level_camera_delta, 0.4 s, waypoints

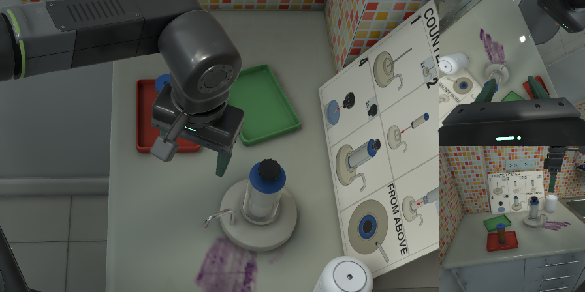R 21 846 503, 0 100 0, -92 0 38, 70. Camera 1122, 5 85 52, 100 -6 0

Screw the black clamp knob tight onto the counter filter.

R497499499500500501500
